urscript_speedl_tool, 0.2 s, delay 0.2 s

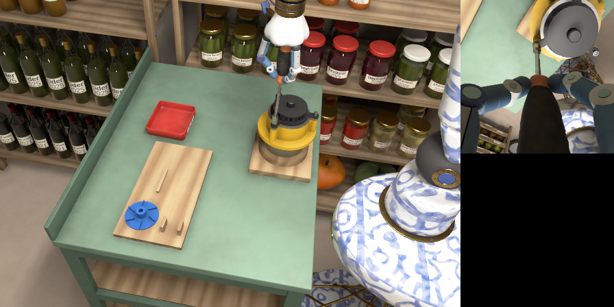R 132 559 763, 1 100 -1, 100 -2 -7, 19, tips 0 -15 145, 17 10 146, -15 9 146. Base. Camera 879, 2 73 68, 100 -3 0

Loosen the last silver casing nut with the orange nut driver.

speedl(in_tool([-0.004, 0.000, 0.000, -0.04, 0.05, -2.21]), a=5)
rq_move(249)
set_thumb([0.000, 0.000, 0.000])
set_index([0.000, 0.000, 0.000])
set_middle([0.000, 0.000, 0.000])
set_base([0.000, 0.000, 0.00])
